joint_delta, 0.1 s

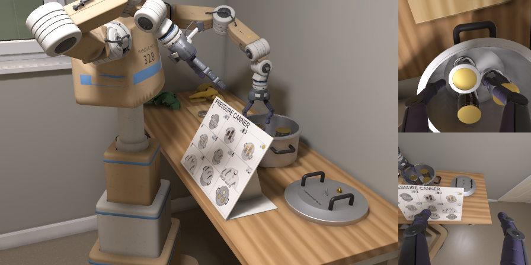R joints 18 106 24 142 -65 17 -142, 345 -340 466, 62 26 -74, 47 -88 8, 126, tips 0 -74 146, 0 74 147. L joints 92 8 -127 59 -58 19 -14, 480 206 131, 0 0 -100, 94 34 0, 72, tips 0 45 146, 0 -44 146. Torso joints 658. Base. Camera 478 -1450 801, -13 91 -40, 99 15 1

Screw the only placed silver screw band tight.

L500503501505500497501501t500500500i500500500 B500500500
